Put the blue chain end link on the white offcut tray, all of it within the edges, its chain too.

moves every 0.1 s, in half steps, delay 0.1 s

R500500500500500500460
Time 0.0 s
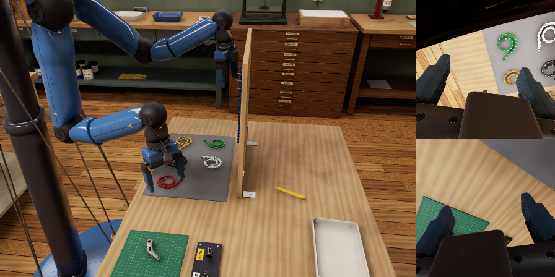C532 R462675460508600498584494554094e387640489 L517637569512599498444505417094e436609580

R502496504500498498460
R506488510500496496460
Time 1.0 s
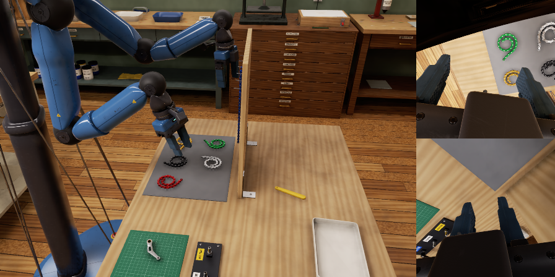C532 R478653481537593501559476577034e389641486 L517637569512599498444505417094e437608580

R549438561500476476500
R549438561500478478500
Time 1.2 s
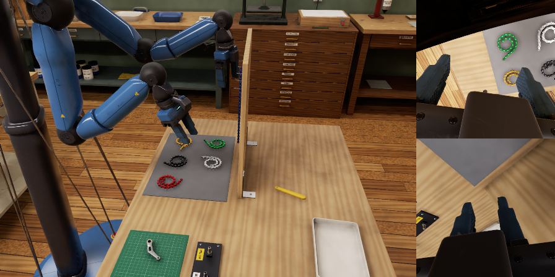C532 R484646488545589504549472583034e392641485 L517637569512599498444505417094e437608580

R549438561498480482500
R549438561498484484500
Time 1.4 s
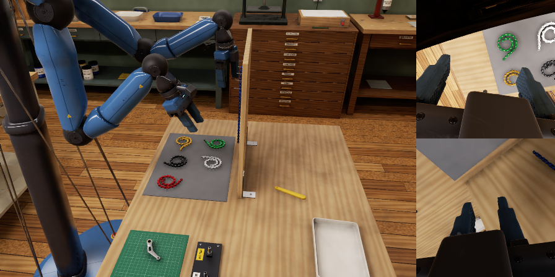C532 R489640495551586507540470586034e398641485 L517637569512599498444505417094e437608580

R549438561500486486500
R547438561500488488500
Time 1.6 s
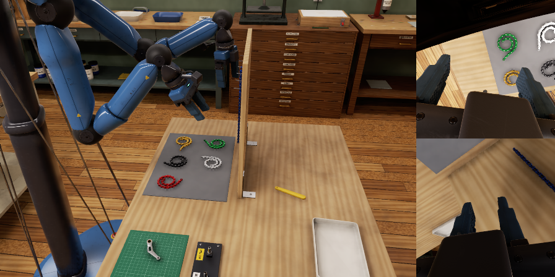C532 R495633502555583509534468589034e406640487 L517637569512599498444505417094e437608580

R547438561500488490500
R547438561500488490500
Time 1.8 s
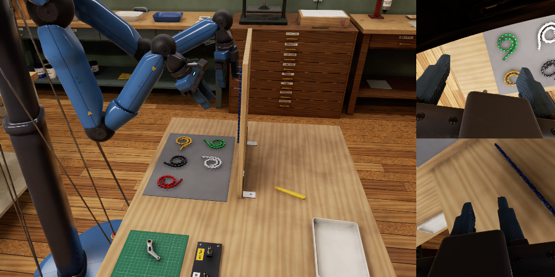C532 R500626509558581511528467590034e415639490 L517637569512599498444505417094e437608580

R547440561500490490500
R547440561500490490500
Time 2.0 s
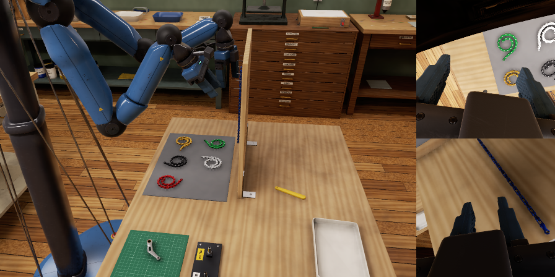C532 R505619516560579513523466591034e423636494 L517637569512599498444505417094e437608580

R541444553500490490500
R535452545498492490500
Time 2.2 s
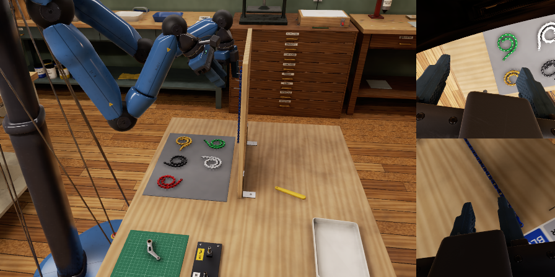C532 R510613522563576515519466592034e430633497 L517637569512599498444505417094e437608580

R527464534500494494500
R516476522500496496500
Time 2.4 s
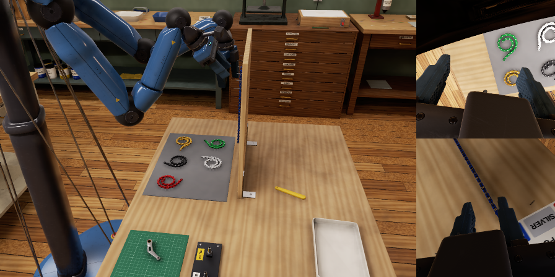C532 R513609526564575517516466593034e434631500 L517637569512599498444505417094e437608580

R506488510
R500496504500498498500
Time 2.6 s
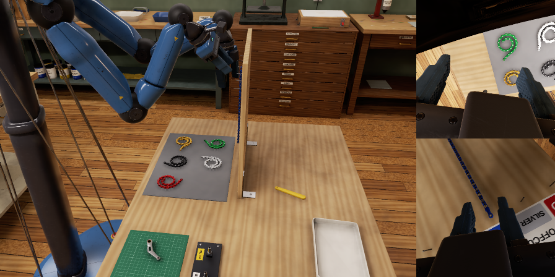C532 R514607527565574517515466593034e435630501 L517637569512599498444505417094e437608580

R500498500
hold
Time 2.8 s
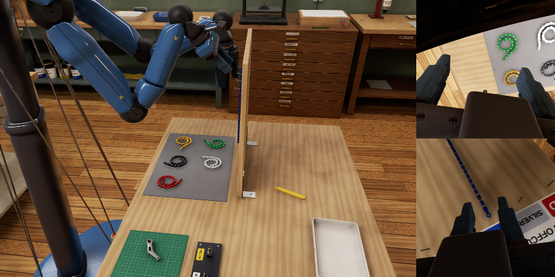C532 R514607527565574517514466593034e435630501 L517637569512599498444505417094e437608580

hold
R504502500
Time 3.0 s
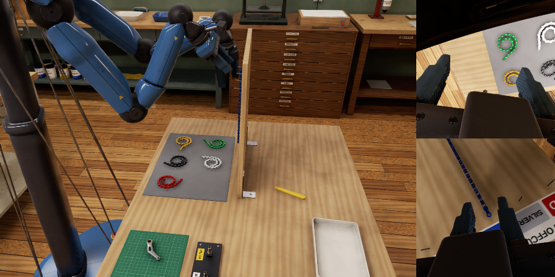C532 R514607527565574517514466593034e435630501 L517637569512599498444505417094e437608580

R512504500
R524508500
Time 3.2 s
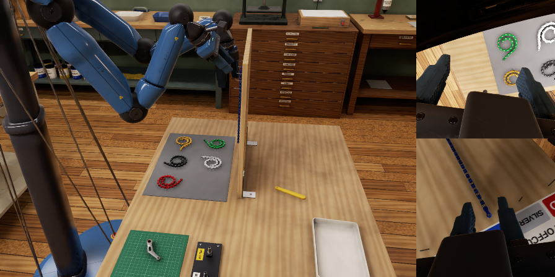C532 R516608527565574517514466593034e435630501 L517637569512599498444505417094e437608580

R534512499
R534512497
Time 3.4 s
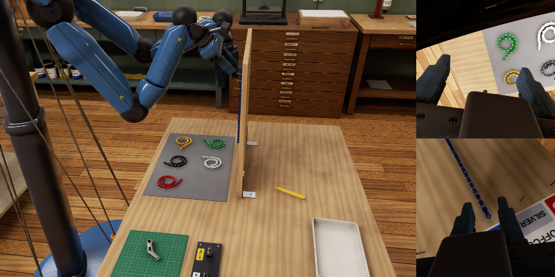C532 R519609527565574517514466593034e436629501 L517637569512599498444505417094e437608580

R526508500
R512504500
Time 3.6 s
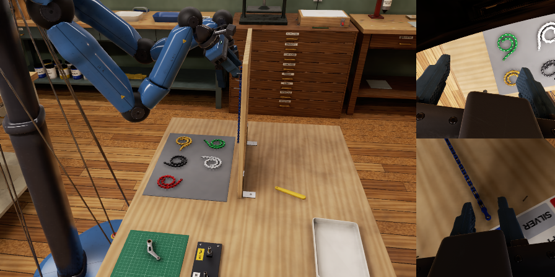C532 R523610527565574517514466593034e437629500 L517637569512599498444505417094e437608580

R502500500 L498498500
hold
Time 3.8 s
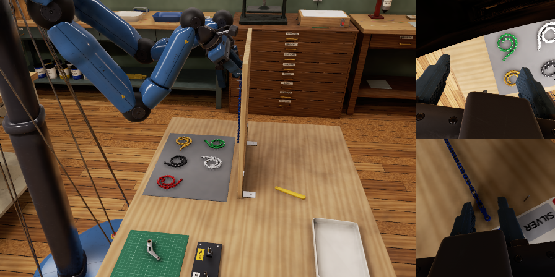C532 R523610527565574517514466593034e438629500 L517637569512599498444505417094e437608580

R498498500500500500466
R500500500
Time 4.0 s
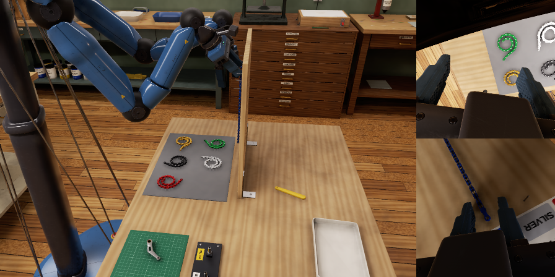C532 R523610527565574517514466593034e438629500 L517637569512599498444505417094e436608580

hold
R500500500
hold
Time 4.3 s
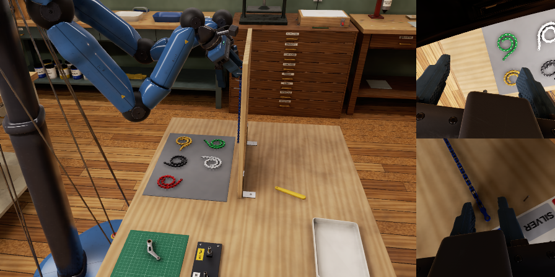C532 R523610527565574517514466593027e438629500 L517637569512599498444505417094e436609580

hold
hold
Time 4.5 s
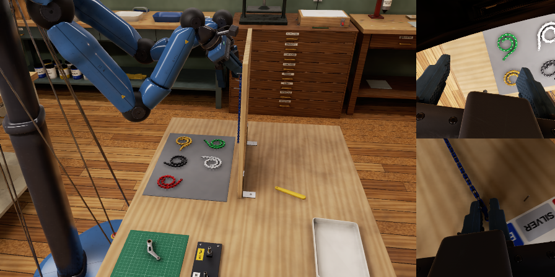C532 R523610527565574517514466593008e438629500 L517637569512599498444505417094e436609580

hold
hold
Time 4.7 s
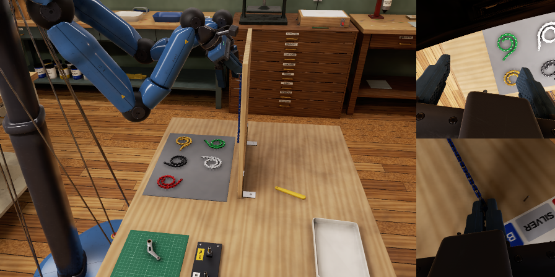C532 R523610527565574517514466593007e438629500 L517637569512599498444505417094e436609580

hold
hold
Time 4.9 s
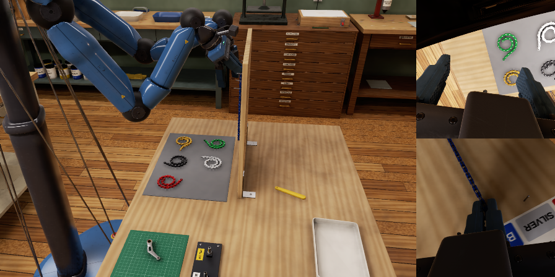C532 R523610527565574517514466593007e438629500 L517637569512599498444505417094e436609580

hold
R496498500
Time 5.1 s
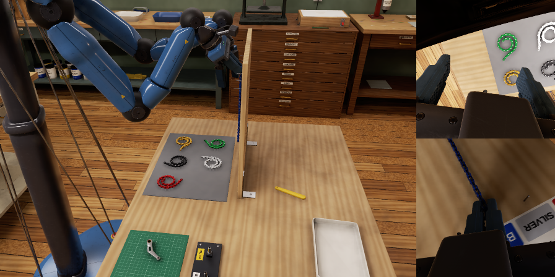C532 R523610527565574517514466593007e438629500 L517637569512599498444505417094e436609580

R494498500
R488498502
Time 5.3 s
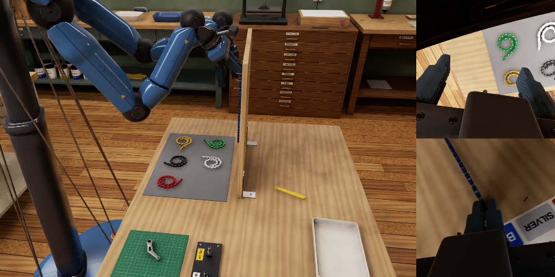C532 R523610527565574517514466593007e437629500 L517637569512599498444505417094e436609580

R482498502
R476496502
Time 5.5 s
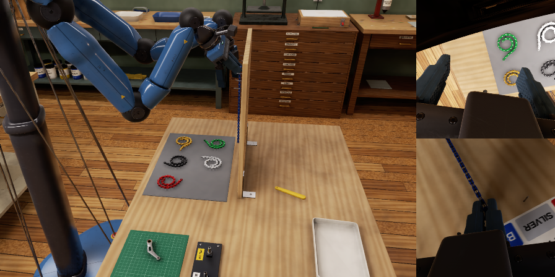C532 R521610528565574517514466593007e436630500 L517637569512599498444505417094e436608580

R472496501502502502500
R470496495504506500500
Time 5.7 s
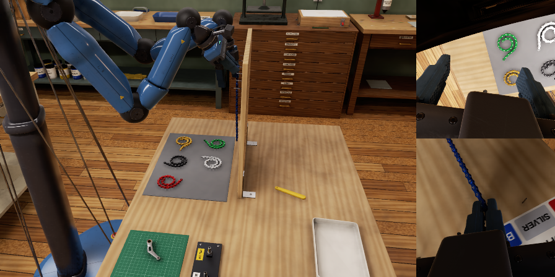C532 R518610528565574517514466593007e435630500 L517637569512599498444505417094e436608580

R468498485506510500500
R467500473508514502500
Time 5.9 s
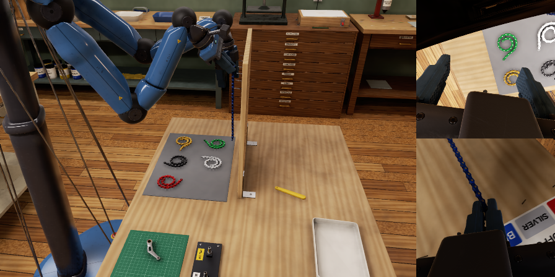C532 R515610527565574517517464592007e432632500 L517637569512599498444505417094e436608580

R467500463510518502500
R471502451512524502500
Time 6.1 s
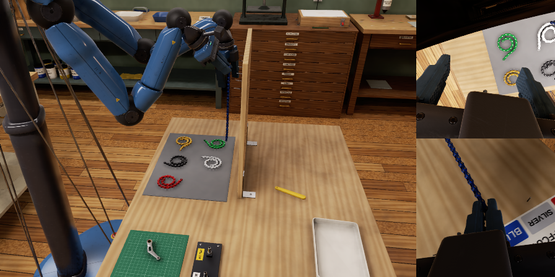C532 R511610523566574516523461589007e430633498 L517637569512599498444505417094e436608580

R475504440516530504500
R481508426520534504500
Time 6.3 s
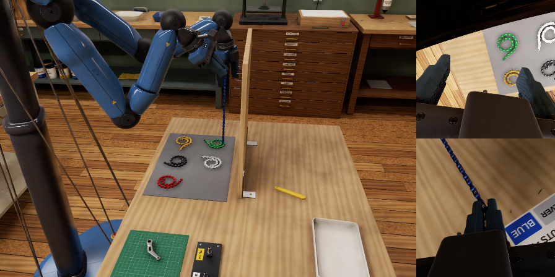C532 R508610517567573513532456584007e427634495 L517637569512599498444505417094e436608580

R486508416522538504500
R490508408522544504500
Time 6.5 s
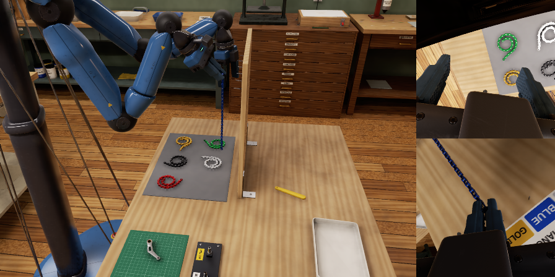C532 R506611509567573510543450575007e425635492 L517637569512599498444505417094e436608580

R490510402524546504500
R490510400524546504500
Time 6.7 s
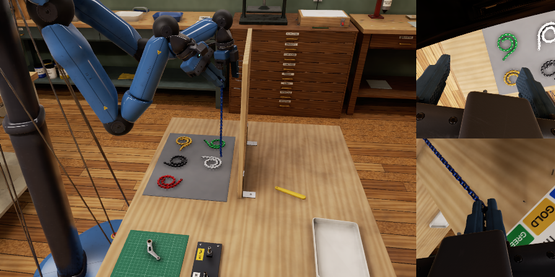C532 R506612498567574505556445561007e423636488 L517637569512599498444505417094e436609580

R492510400524546504500
R496510402526546504500
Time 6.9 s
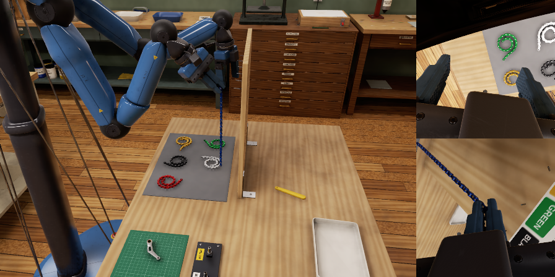C532 R505613487567575501566440545007e422637485 L517637569512599498444505417094e436609580

R502510404526546502500
R510506406526546500500
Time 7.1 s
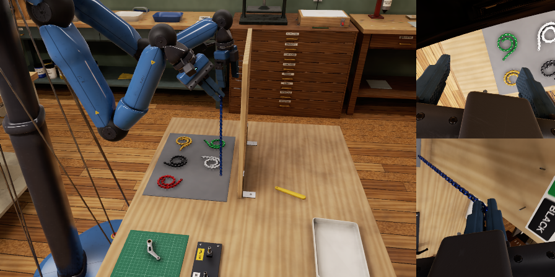C532 R505615476565576497574437526007e422637482 L517637569512599498444505417094e436609580

R518506410526544500500
R528504415526542500500
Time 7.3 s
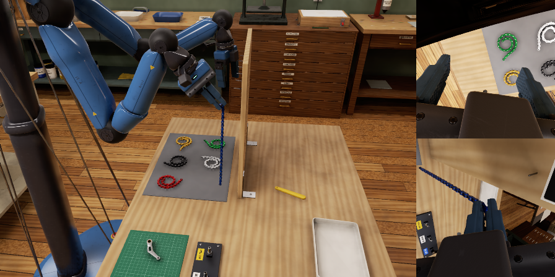C532 R506615465565576493576436506007e424636478 L517637569512599498444505417094e436609580

R537504419528544497500
R547502423528544493500
